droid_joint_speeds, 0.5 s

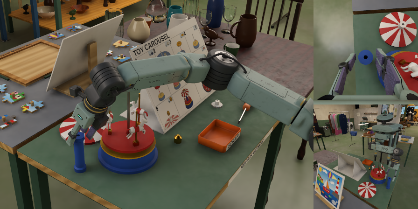R joints -8 106 -87 71 -102 90 75, 770 436 126, 46 3 -89, 6 -100 0, 52. Torso joints 618. Base. Camera -20 1034 835, 55 -65 -52, -74 -67 4

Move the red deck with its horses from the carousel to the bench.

[0.02, 0.11, 0.07, 0.08, 0.07, 0.11, 0.05, 0.63, 0.000, 0.000, 0.000, 0.000]
